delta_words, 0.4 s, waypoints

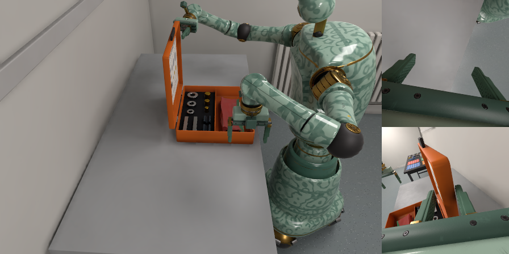R -70 525 1330, -36 16 -92, -93 -2 36, 38. L 178 680 782, 0 100 0, 100 0 -7, 109. Base. Camera 861, -2 62 78, 100 2 0

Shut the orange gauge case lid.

R right 28 near 2 tipaway 1 ccw 4 tipleft 5 close 1 L right 0 tipaway 0
